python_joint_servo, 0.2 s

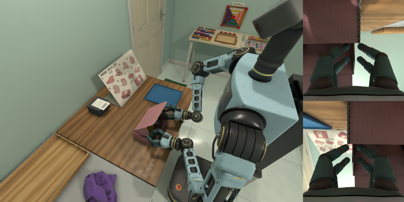R joints 52 27 -129 106 -36 -99 35, 402 -103 861, 97 1 -25, -1 100 -3, 17, tips 18 -17 131, 19 16 131, -19 17 131, -19 -17 131. L joints -3 34 -65 106 -71 -62 9, 405 108 861, 97 -1 -24, 2 100 3, 17, tips 19 17 131, 19 -16 131, -19 -17 131, -19 17 131. Torso joints 781. Base. Camera 208 514 1636, 29 -62 -72, -90 -43 0
right.servo_j([0.899, 0.466, -2.243, 1.843, -0.629, -1.725, 0.603])
right.gripper.move(0.017)
right.move_thumb(0.018, -0.017, 0.131)
right.move_index(0.019, 0.016, 0.131)
right.move_middle(-0.019, 0.017, 0.131)
right.move_ring(-0.019, -0.017, 0.131)
left.servo_j([-0.061, 0.589, -1.128, 1.847, -1.248, -1.088, 0.165])
left.gripper.move(0.017)
left.move_thumb(0.019, 0.017, 0.131)
left.move_index(0.019, -0.016, 0.131)
left.move_middle(-0.019, -0.017, 0.131)
left.move_ring(-0.019, 0.017, 0.131)
torso.move(0.781)
base.move(0.000, 0.000, 0.000)

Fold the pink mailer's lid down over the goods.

right.servo_j([0.846, 0.492, -2.220, 1.885, -0.687, -1.756, 0.560])
right.gripper.move(0.018)
right.move_index(0.019, 0.017, 0.131)
left.servo_j([-0.099, 0.613, -1.145, 1.893, -1.277, -1.122, 0.164])
left.move_thumb(0.019, 0.018, 0.130)
